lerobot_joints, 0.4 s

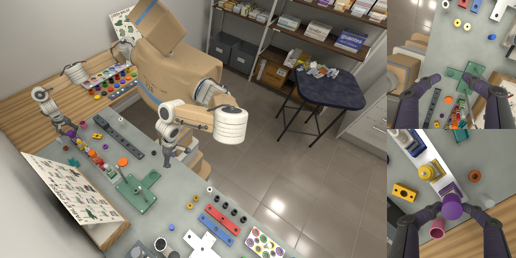R joints 68 31 -56 28 -82 -28 116, 469 -431 90, 0 0 -100, 79 -61 0, 31, tips 0 -23 145, 0 24 146. L joints 129 38 -113 136 -70 22 27, 286 245 301, 1 0 -100, 93 36 1, 37, tips 0 27 146, 0 -27 147. Torso joints 616. Base. Camera 565 556 1081, -49 -35 -80, -62 78 4
{"right_j1.pos": 68.2, "right_j2.pos": 31.4, "right_j3.pos": -56.3, "right_j4.pos": 27.9, "right_j5.pos": -82.3, "right_j6.pos": -27.5, "right_j7.pos": 116.3, "right_grip.pos": 24, "right_thumb_x.pos": 0.0, "right_thumb_y.pos": -23.2, "right_thumb_z.pos": 145.5, "right_index_x.pos": 0.0, "right_index_y.pos": 24.0, "right_index_z.pos": 146.1, "left_j1.pos": 129.0, "left_j2.pos": 37.6, "left_j3.pos": -112.7, "left_j4.pos": 135.7, "left_j5.pos": -70.0, "left_j6.pos": 22.0, "left_j7.pos": 27.1, "left_grip.pos": 30, "left_thumb_x.pos": 0.0, "left_thumb_y.pos": 27.2, "left_thumb_z.pos": 146.0, "left_index_x.pos": 0.0, "left_index_y.pos": -26.7, "left_index_z.pos": 146.7, "t1.pos": 616.0, "forward.pos": 0.0, "left.pos": 0.0, "turn_left.pos": 0.0}

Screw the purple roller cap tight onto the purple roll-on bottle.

{"right_j1.pos": 69.0, "right_j2.pos": 30.8, "right_j3.pos": -57.3, "right_j4.pos": 26.3, "right_j5.pos": -82.0, "right_j6.pos": -26.8, "right_j7.pos": 112.3, "right_grip.pos": 32, "right_thumb_x.pos": 0.0, "right_thumb_y.pos": -28.4, "right_thumb_z.pos": 145.9, "right_index_x.pos": 0.0, "right_index_y.pos": 27.9, "right_index_z.pos": 146.4, "left_j1.pos": 129.0, "left_j2.pos": 37.6, "left_j3.pos": -112.7, "left_j4.pos": 135.7, "left_j5.pos": -70.0, "left_j6.pos": 22.0, "left_j7.pos": 27.2, "left_grip.pos": 30, "left_thumb_x.pos": 0.0, "left_thumb_y.pos": 26.6, "left_thumb_z.pos": 145.9, "left_index_x.pos": 0.0, "left_index_y.pos": -26.7, "left_index_z.pos": 146.6, "t1.pos": 616.0, "forward.pos": 0.0, "left.pos": 0.0, "turn_left.pos": 0.0}
